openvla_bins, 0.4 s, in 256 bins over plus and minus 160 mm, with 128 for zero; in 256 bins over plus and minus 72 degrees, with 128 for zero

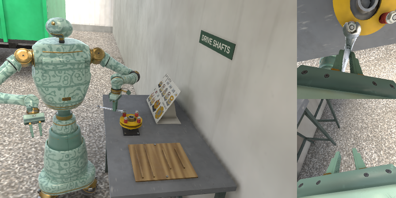R -643 204 1406, 28 92 -27, -87 13 -49, 33. L -230 67 1676, -12 91 41, -24 37 -90, 18. Base. Camera 890, 10 -91 -40

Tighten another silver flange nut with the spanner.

128 128 128 128 128 128 76 133 123 141 126 154 140 1 128 128 128
